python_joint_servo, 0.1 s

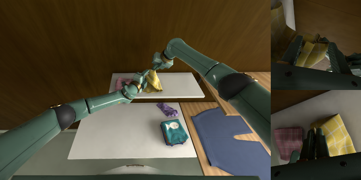R joints 72 17 -66 51 94 -75 -127, 655 -119 1274, 36 34 -87, 0 -93 -37, 4. L joints 53 9 -81 66 -41 -30 28, 616 -70 1254, 84 -53 -10, 10 -2 99, 50. Torso joints 659. Base. Head 0 48. Camera 91 0 1696, 67 0 -74, 0 -100 0
right.servo_j([1.251, 0.298, -1.148, 0.885, 1.633, -1.310, -2.224])
right.gripper.move(0.004)
left.servo_j([0.919, 0.160, -1.412, 1.148, -0.723, -0.522, 0.490])
left.gripper.move(0.050)
torso.move(0.659)
base.move(0.000, 0.000, 0.000)
head.move(0.002, 0.836)

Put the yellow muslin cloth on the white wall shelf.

right.gripper.move(0.000)
left.servo_j([0.921, 0.196, -1.421, 1.220, -0.662, -0.552, 0.448])
left.gripper.move(0.045)
